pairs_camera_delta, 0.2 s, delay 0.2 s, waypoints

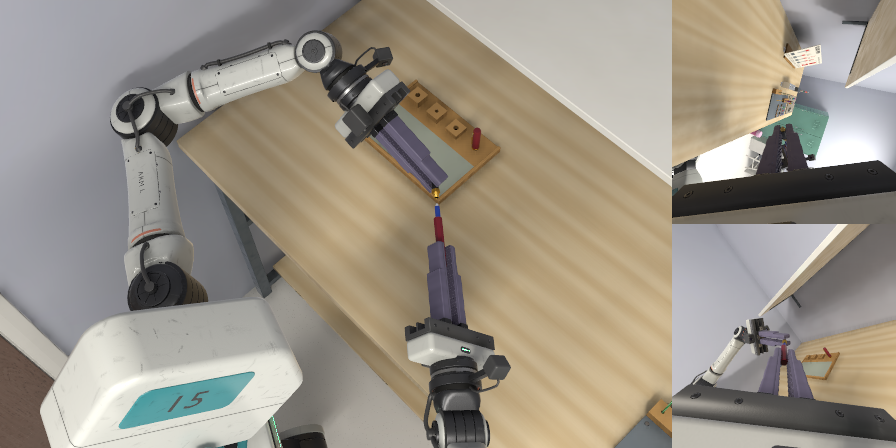R 151 43 1264, -4 -89 46, 76 27 59, 12. L 147 -67 1323, 67 74 -4, 43 -43 -79, 9. Camera 1404, -8 -46 -89

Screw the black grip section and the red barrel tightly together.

R: position x=+0 y=+0 z=+0 rotation rx=-0.1 ry=-0.2 rz=-0.3 grip=-11 | L: position x=-1 y=+2 z=-1 rotation rx=+0.4 ry=-0.1 rz=-0.1 grip=-9
